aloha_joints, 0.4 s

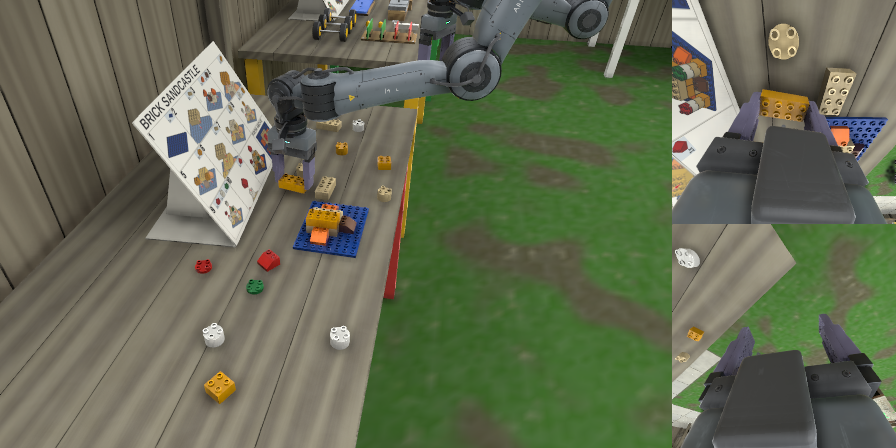R joints 9 -7 -40 97 3 -108 37, 390 37 169, 0 0 -100, 0 -100 0, 94. L joints 12 14 39 67 -32 -84 -79, 417 544 34, 0 0 -100, -94 -33 0, 63. Torso joints 516. Base. Camera -294 1199 660, 52 -59 -62, -75 -67 0
[0.204, 0.246, 0.673, 1.170, -0.564, -1.461, -1.384, 0.67, 0.165, -0.115, -0.693, 1.691, 0.057, -1.892, 0.647, 1.00, 0.516, 0.000, 0.000, 0.000]

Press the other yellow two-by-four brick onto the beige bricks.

[0.172, 0.137, 0.883, 1.418, -0.662, -1.648, -1.408, 0.57, 0.163, -0.114, -0.694, 1.694, 0.057, -1.893, 0.647, 1.00, 0.516, 0.000, 0.000, 0.000]
